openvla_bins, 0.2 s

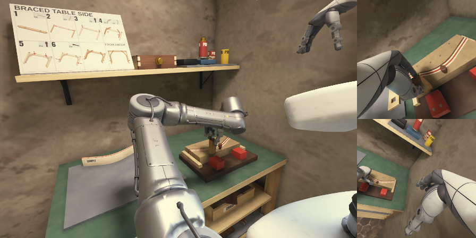R 476 -243 571, 3 95 31, -20 -30 93, 104, tips 9 -10 133, 25 112 135, 7 113 135, -11 113 131. L 170 110 823, 0 93 37, 50 32 -81, 9, tips 16 -33 134, 17 -68 135, 7 -49 68, -12 -47 60. Base. Camera 525, -3 -95 -32

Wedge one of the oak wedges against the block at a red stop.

128 128 128 128 128 128 255 128 128 128 128 128 128 128 128 128 128 128 128 128 133 130 126 127 127 0 128 128 128 128 128 128 128 128 128 128 128 128 128 128 128
